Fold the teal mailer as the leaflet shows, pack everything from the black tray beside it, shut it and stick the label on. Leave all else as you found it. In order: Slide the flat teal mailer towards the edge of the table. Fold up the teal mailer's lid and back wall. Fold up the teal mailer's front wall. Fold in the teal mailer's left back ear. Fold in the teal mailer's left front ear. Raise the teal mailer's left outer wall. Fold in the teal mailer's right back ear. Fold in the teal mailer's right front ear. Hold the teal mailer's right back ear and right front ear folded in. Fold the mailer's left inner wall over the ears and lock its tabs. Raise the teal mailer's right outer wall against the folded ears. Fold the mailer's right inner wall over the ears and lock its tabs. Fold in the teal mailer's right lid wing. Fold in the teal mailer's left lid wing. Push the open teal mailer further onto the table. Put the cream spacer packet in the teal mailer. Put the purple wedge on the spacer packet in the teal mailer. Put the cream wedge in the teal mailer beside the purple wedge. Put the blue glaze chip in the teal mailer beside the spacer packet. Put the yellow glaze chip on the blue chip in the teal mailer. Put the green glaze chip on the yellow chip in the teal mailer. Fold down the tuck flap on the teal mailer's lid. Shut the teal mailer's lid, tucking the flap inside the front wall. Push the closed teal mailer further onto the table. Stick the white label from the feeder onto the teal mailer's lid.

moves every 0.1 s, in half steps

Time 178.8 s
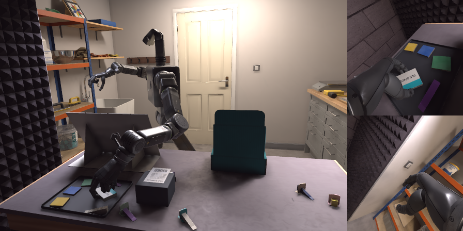C514 R352554695463591479421458455057t515510624i524583626m507583625r490540567l479539559e431536781 L427625458482597519572500570050t515489624i524424625m507423625r490460558l479460553e497584529

L500412500
L511394505500498500500r499499499l500499499
L529406514
L556428526500494500500
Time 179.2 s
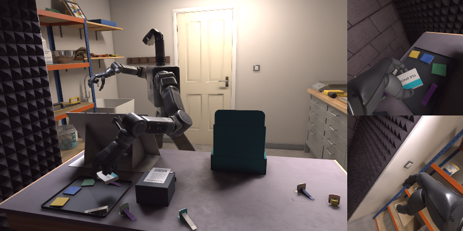C514 R352554695463591479421458455057t515510624i524583626m507583625r490540567l479539559e431536781 L430606460482597518571500571050t515489624i524424625m506423625r490459557l478458551e501580527

L579442533500492500500r500498499
L598460541503488499500
L606468542503488499500
L610472544501488498500
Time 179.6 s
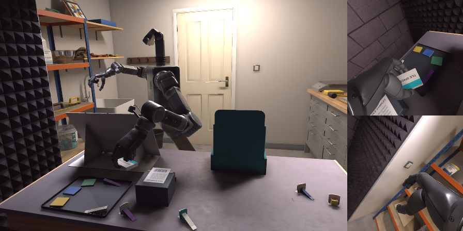C514 R352554695463591479421458455057t515510624i524583626m507583625r490540567l479539559e431536781 L449598467480597517565500576050t515489624i524424625m506423625r490457556l478458551e513584533

L610472544501488498500
L607472545501488498500
L606474547503488499500
L602478551503488499500
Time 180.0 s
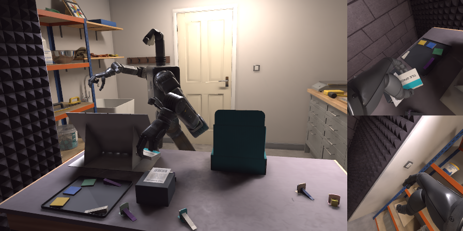C514 R352554695463591479421458455057t515510624i524583626m507583625r490540567l479539559e431536781 L471593476479597515558500581050t515489624i524424625m506423625r490457556l478458551e523589544

L596484559501490498500
L587492571501490498500
L581498583500490500500
L577502592502490501500e542524590
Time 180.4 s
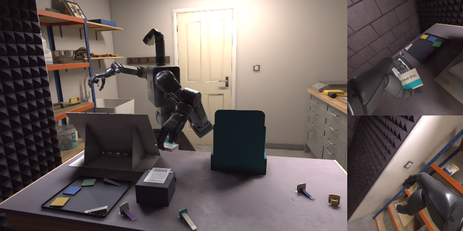C514 R352554695463591479421458455057t515510624i524583626m507583625r490540567l479539559e431536781 L488592490477597512552501586050t515489624i524424625m506423625r490457556l478458551e531594557

L573506595503492499500e556508602
L570506596503492499500e553502608
L570506596502492501500
L569506598502490501500
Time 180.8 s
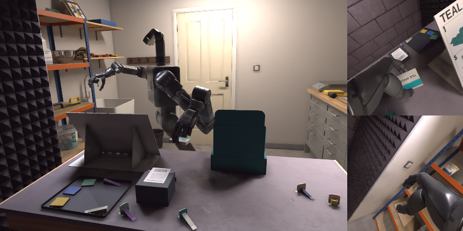C514 R352554695463591479422458455057t515510624i524583626m507583625r490540567l479539559e431536781 L503593509477597511546501589050t515489624i524424625m506423625r490457556l478458551e540596577

L569508598502490501500
L570508596503490499500
L571508594501492498500
L574506584500492500500e490502596
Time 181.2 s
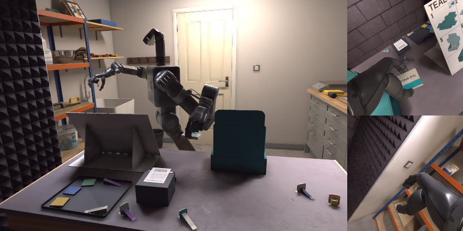C514 R352554695463591479421458455057t515510624i524583626m507583625r490540567l479539559e431536781 L517594528477597510540501592050t515489624i524424625m506423625r490457556l478458551e541598599

L579508569502490501500e472516560
L588510542502490501500e467526512
L597514517502490501500e484514496
L606516490503490499500e519486498
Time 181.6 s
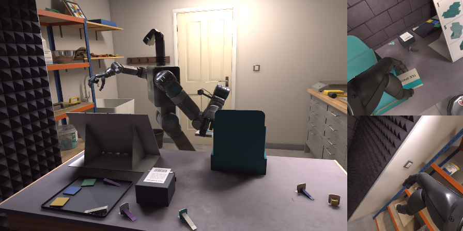C514 R352554695463591479421458455057t515510624i524583626m507583625r490540567l479539559e431536781 L532595536475597508534501594050t515489624i524424625m506423625r490457556l478458551e536601606

L612518474503488499500e545460505
L603518456501490498500e547458490
L586520440500492500500e537468467
L559522418e528478440
